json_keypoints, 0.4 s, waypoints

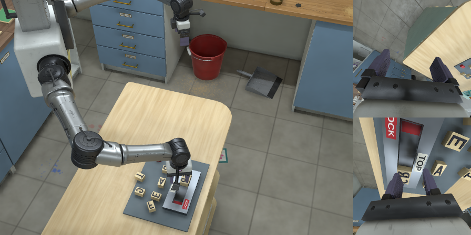R 451 -601 929, 0 0 -100, -99 13 0, 48. L 600 19 1122, 0 0 -100, 0 -100 0, 94. Camera 260 -1530 2368, 13 65 -75, 98 -21 -1
{"right": {"points": [450.3, -601.1, 1049.4, 484.2, -605.1, 929.5, 416.9, -596.5, 929.4]}, "left": {"points": [600.4, 19.2, 1241.7, 600.4, -37.9, 1121.7, 600.3, 76.1, 1121.7]}}

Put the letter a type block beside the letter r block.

{"right": {"points": [411.8, -589.8, 1047.9, 438.6, -568.3, 928.0, 385.4, -610.4, 927.8]}, "left": {"points": [600.4, 19.1, 1241.7, 600.5, -38.0, 1121.7, 600.3, 76.0, 1121.7]}}
